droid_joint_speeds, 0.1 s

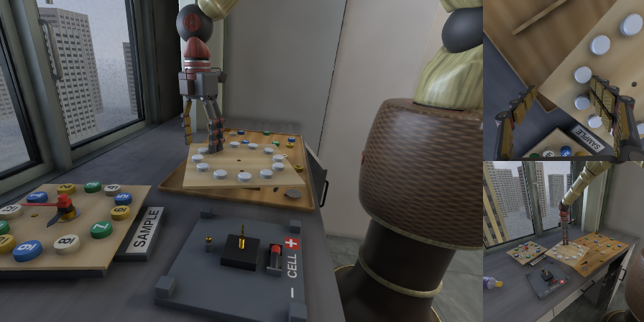R joints -26 37 27 71 3 46 -51, 626 303 120, -6 1 -100, -97 26 6, 91. Torso joints 263. Base. Camera 300 835 334, 34 -86 -39, -92 -38 5

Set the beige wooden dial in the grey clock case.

[-0.02, -0.20, 0.10, 0.23, 0.05, -0.16, 0.70, 0.38, 0.000, 0.000, 0.000, 0.00]
